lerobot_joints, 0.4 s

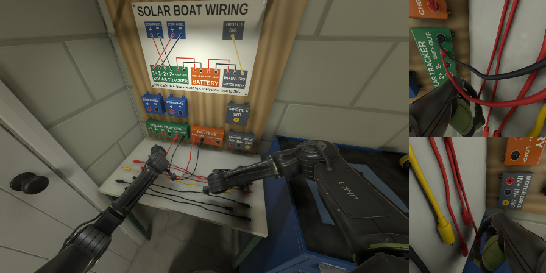R joints 81 20 -118 101 41 -112 82, 448 -215 26, -15 -76 -63, 98 -19 0, 3, tips 18 34 106, 19 59 108, 6 45 63, -10 43 56, -22 42 51. L joints 32 20 -36 86 -17 -68 -3, 618 263 21, 29 72 -63, -93 37 1, 3, tips 18 -34 106, 18 -59 108, 6 -44 63, -10 -42 56, -22 -41 51. Torso joints 404. Base. Head -2 39. Camera 110 -3 584, 77 -3 -63, -3 -100 0
{"right_j1.pos": 81.1, "right_j2.pos": 19.8, "right_j3.pos": -118.1, "right_j4.pos": 101.0, "right_j5.pos": 41.1, "right_j6.pos": -112.2, "right_j7.pos": 82.2, "right_grip.pos": 3, "right_thumb_x.pos": 18.0, "right_thumb_y.pos": 33.9, "right_thumb_z.pos": 105.9, "right_index_x.pos": 18.9, "right_index_y.pos": 58.6, "right_index_z.pos": 107.7, "right_middle_x.pos": 6.2, "right_middle_y.pos": 45.3, "right_middle_z.pos": 62.9, "right_ring_x.pos": -10.0, "right_ring_y.pos": 43.2, "right_ring_z.pos": 55.7, "right_little_x.pos": -22.0, "right_little_y.pos": 42.0, "right_little_z.pos": 50.6, "left_j1.pos": 32.1, "left_j2.pos": 19.7, "left_j3.pos": -35.7, "left_j4.pos": 85.6, "left_j5.pos": -17.0, "left_j6.pos": -68.5, "left_j7.pos": -3.3, "left_grip.pos": 3, "left_thumb_x.pos": 17.6, "left_thumb_y.pos": -33.9, "left_thumb_z.pos": 105.9, "left_index_x.pos": 18.5, "left_index_y.pos": -58.6, "left_index_z.pos": 108.1, "left_middle_x.pos": 6.4, "left_middle_y.pos": -44.4, "left_middle_z.pos": 63.3, "left_ring_x.pos": -10.3, "left_ring_y.pos": -41.9, "left_ring_z.pos": 56.3, "left_little_x.pos": -21.8, "left_little_y.pos": -41.4, "left_little_z.pos": 51.4, "t1.pos": 404.4, "forward.pos": 0.0, "left.pos": 0.0, "turn_left.pos": 0.0, "pan.pos": -1.9, "tilt.pos": 39.1}

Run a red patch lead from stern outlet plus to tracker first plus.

{"right_j1.pos": 86.5, "right_j2.pos": 15.4, "right_j3.pos": -120.6, "right_j4.pos": 113.1, "right_j5.pos": 40.6, "right_j6.pos": -113.5, "right_j7.pos": 81.8, "right_grip.pos": 0, "right_thumb_x.pos": 17.5, "right_thumb_y.pos": 37.8, "right_thumb_z.pos": 104.0, "right_index_x.pos": 19.6, "right_index_y.pos": 52.6, "right_index_z.pos": 104.6, "right_middle_x.pos": 6.2, "right_middle_y.pos": 45.0, "right_middle_z.pos": 62.7, "right_ring_x.pos": -10.3, "right_ring_y.pos": 42.8, "right_ring_z.pos": 55.6, "right_little_x.pos": -21.4, "right_little_y.pos": 41.5, "right_little_z.pos": 50.9, "left_j1.pos": 23.5, "left_j2.pos": 30.2, "left_j3.pos": -34.7, "left_j4.pos": 103.0, "left_j5.pos": -9.8, "left_j6.pos": -67.6, "left_j7.pos": -7.2, "left_grip.pos": 0, "left_thumb_x.pos": 17.5, "left_thumb_y.pos": -38.8, "left_thumb_z.pos": 104.1, "left_index_x.pos": 19.2, "left_index_y.pos": -52.6, "left_index_z.pos": 105.2, "left_middle_x.pos": 6.4, "left_middle_y.pos": -44.4, "left_middle_z.pos": 63.1, "left_ring_x.pos": -10.5, "left_ring_y.pos": -42.1, "left_ring_z.pos": 55.8, "left_little_x.pos": -21.1, "left_little_y.pos": -40.6, "left_little_z.pos": 52.2, "t1.pos": 404.7, "forward.pos": 0.1, "left.pos": -0.1, "turn_left.pos": 0.0, "pan.pos": -1.9, "tilt.pos": 39.0}
